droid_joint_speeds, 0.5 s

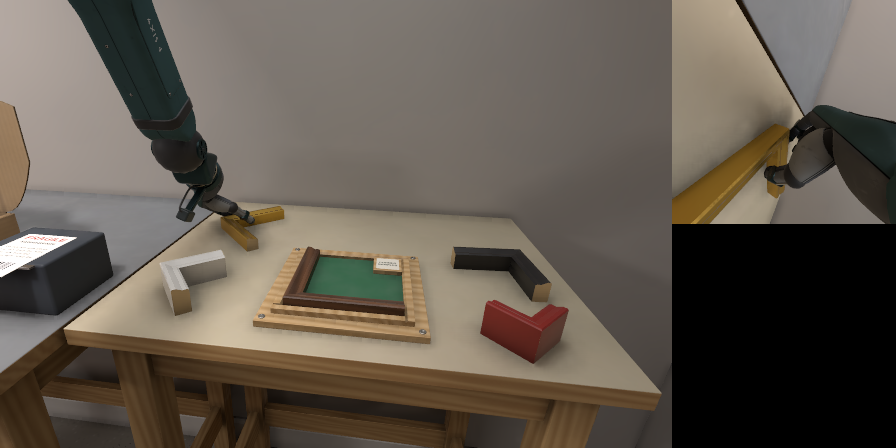R joints -11 65 87 -21 -72, 739 106 19, 59 -47 -66, 46 86 -21, 22, tips 15 21 124, 15 73 125, 6 43 74. Torso joints 730. Camera 98 -302 296, 89 28 -36, 31 -95 2

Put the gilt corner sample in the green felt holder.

[0.02, -0.17, 0.06, 0.19, 0.48, 0.76, 0.000, 0.000, 0.000, 0.000, 0.000, 0.000, 0.000, 0.000, 0.000, 0.000]
